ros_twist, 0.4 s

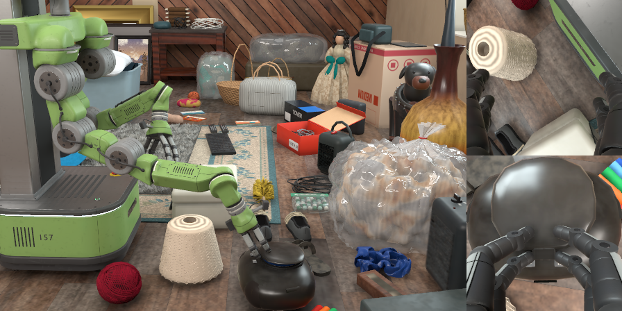R 684 -278 157, 47 8 -88, 17 -98 0, 21, tips 18 -19 147, 18 19 147, -18 20 147, -18 -21 147. L 317 56 323, 0 -44 -90, -78 56 -28, 126, tips 18 74 147, 18 -74 147, -18 -74 147, -18 74 147. Camera 664 -1821 931, -4 95 -30, 100 4 0

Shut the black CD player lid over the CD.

right_twist: {linear: {x: 0.000, y: 0.000, z: -0.009}, angular: {x: 0.00, y: 0.00, z: 0.00}}
right_gripper: {position: 0.022}
right_thumb: {thumb_x: 0.000, thumb_y: 0.000, thumb_z: 0.000}
right_index: {index_x: 0.000, index_y: 0.000, index_z: 0.000}
right_middle: {middle_x: 0.000, middle_y: -0.002, middle_z: 0.000}
right_ring: {ring_x: 0.000, ring_y: 0.003, ring_z: -0.002}
left_twist: {linear: {x: 0.000, y: 0.000, z: 0.000}, angular: {x: 0.00, y: 0.00, z: 0.00}}
left_gripper: {position: 0.126}
left_thumb: {thumb_x: 0.000, thumb_y: 0.000, thumb_z: 0.000}
left_index: {index_x: 0.000, index_y: 0.000, index_z: 0.000}
left_middle: {middle_x: 0.000, middle_y: 0.000, middle_z: 0.000}
left_ring: {ring_x: 0.000, ring_y: 0.000, ring_z: 0.000}
